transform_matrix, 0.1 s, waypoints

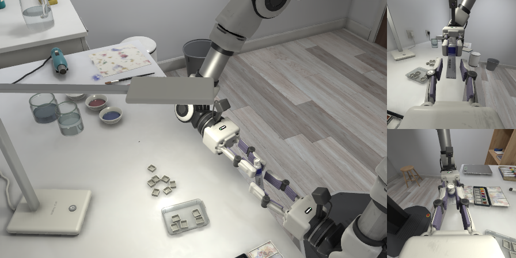R 566 -57 894, -24 96 -16, 97 24 -2, 17. L 558 -29 864, 29 -95 10, -96 -29 0, 40. Camera 909 375 1462, -32 -69 -65, -91 42 -1
right matrix: -0.018 0.970 -0.244 0.566 0.157 0.244 0.957 -0.057 0.987 -0.021 -0.156 0.894; gripper: 0.017
left matrix: -0.026 -0.957 0.290 0.558 0.095 -0.291 -0.952 -0.029 0.995 0.002 0.098 0.864; gripper: 0.040

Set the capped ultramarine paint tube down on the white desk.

right matrix: -0.020 0.970 -0.243 0.576 0.158 0.243 0.957 -0.085 0.987 -0.019 -0.158 0.895; gripper: 0.011
left matrix: -0.020 -0.956 0.292 0.550 0.092 -0.293 -0.952 -0.001 0.996 0.008 0.094 0.861; gripper: 0.080
